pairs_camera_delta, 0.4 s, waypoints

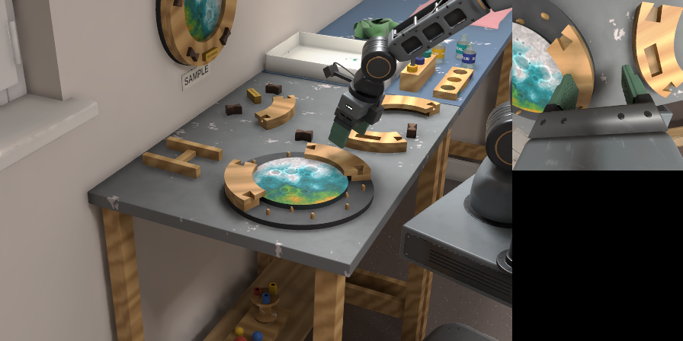R 197 -81 1592, -25 75 62, 63 -36 69, 71. Base. Camera 749, -1 -88 -47

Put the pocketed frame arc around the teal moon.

position x=+57 y=-32 z=+79 rotation rx=+0.3 ry=-16.1 rz=-9.5 | base forward=+0 left=+0 turn_left=+0.0
